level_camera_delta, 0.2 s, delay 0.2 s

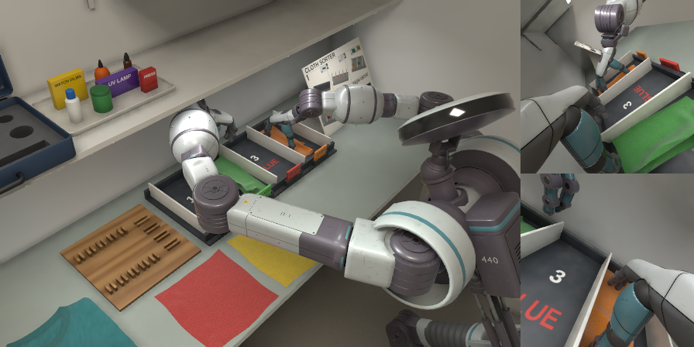R 101 1103 1557, -1 100 1, -72 -1 70, 119, tips 23 -9 152, 30 129 154, 5 131 154. L -120 1014 1421, -4 99 11, -67 5 -74, 74, tips 21 -11 153, 30 -105 155, 5 -105 155. Base. Camera 1131, 1 63 78, 100 -2 0

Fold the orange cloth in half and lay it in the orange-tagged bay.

R500479501500500499501t498496500i500501500m501500500 L500500500500500500501t500500500m500500500 B500500500
